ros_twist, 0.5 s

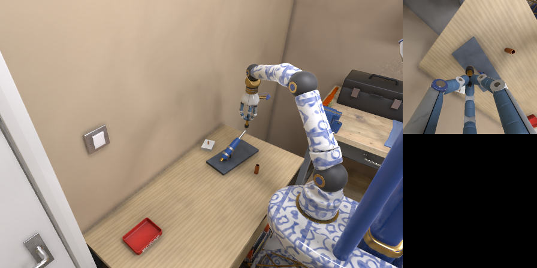R 514 -284 231, 0 0 -100, -19 98 0, 3, tips 0 -10 146, 8 5 146, -9 5 146. Base. Camera 67 807 977, 45 -66 -60, -82 -57 1

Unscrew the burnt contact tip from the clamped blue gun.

twist: {linear: {x: 0.000, y: 0.000, z: 0.000}, angular: {x: 0.00, y: 0.00, z: 0.84}}
gripper: {position: 0.000}
thumb: {thumb_x: 0.000, thumb_y: 0.000, thumb_z: 0.000}
index: {index_x: 0.003, index_y: -0.004, index_z: 0.000}
middle: {middle_x: 0.000, middle_y: 0.000, middle_z: 0.000}
cmd_vel: {linear: {x: 0.000, y: 0.000}, angular: {z: 0.000}}
